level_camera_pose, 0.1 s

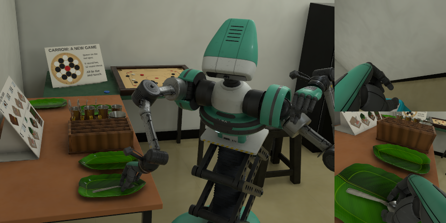R -139 797 1247, -45 88 -14, -28 1 96, 11, tips 15 28 124, 15 65 125, 6 44 74, -10 41 65, -22 39 59. L 448 466 1178, -31 88 -36, 57 48 67, 8, tips 15 -30 125, 15 -63 126, 7 -44 74, -10 -40 66, -21 -39 59. Base. Camera 816, 2 36 93, 100 -4 0
R465699562455588486472501596011t500500500i500500500m500500500r500500500l500500500 L612616544469588464557548567008t500500500i500500500m500500500r500500500l500500500 B500500500

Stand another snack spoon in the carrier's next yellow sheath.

R465699562455588486472501596006t500504500i500496500m500500499r500500499l500500499 L612616544469588464557548567009i500499500
